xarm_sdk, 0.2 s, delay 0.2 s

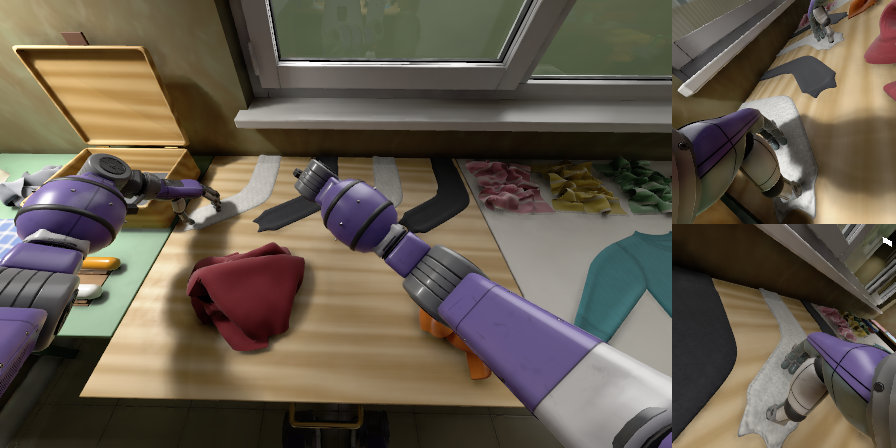R 582 -40 796, 2 -2 -100, 60 -80 3, 60, tips 15 9 124, 21 84 125, 4 84 125, -13 84 121. L 581 382 796, 1 -2 -100, -66 75 -2, 60, tips 15 -9 124, 21 -84 126, 4 -85 125, -12 -85 122. Base. Head 0 53. Camera 164 0 1294, 61 0 -79, 0 -100 0
right.set_servo_cartesian([581.5, -39.7, 796.4, 178.4, -0.1, 37.0])
right.set_gripper_position(531)
right.move_thumb(15.0, 9.4, 124.4)
right.move_index(20.8, 84.4, 125.4)
right.move_middle(3.7, 84.2, 125.1)
right.move_ring(-12.6, 84.4, 121.3)
left.set_servo_cartesian([581.0, 382.4, 796.0, -178.8, -0.1, -138.9])
left.set_gripper_position(534)
left.move_thumb(15.2, -9.1, 124.3)
left.move_index(20.9, -84.1, 125.6)
left.move_middle(4.1, -84.6, 125.3)
left.move_ring(-12.4, -85.0, 121.6)
base.move(0.0, 0.0, 0.0)
head.move(0.0, 52.6)

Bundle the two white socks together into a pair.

right.set_servo_cartesian([581.4, -39.7, 794.0, 178.5, 0.0, 37.0])
right.set_gripper_position(540)
right.move_thumb(15.2, 8.8, 124.4)
right.move_index(20.7, 84.6, 125.4)
right.move_middle(3.8, 84.8, 125.1)
right.move_ring(-12.6, 84.6, 121.3)
left.set_servo_cartesian([581.1, 382.5, 794.0, -178.8, -0.1, -138.9])
left.set_gripper_position(504)
left.move_thumb(15.1, -12.2, 125.0)
left.move_index(20.9, -82.0, 125.6)
left.move_middle(4.1, -83.5, 125.2)
left.move_ring(-12.4, -79.0, 121.6)
base.move(-0.2, 0.1, 0.0)
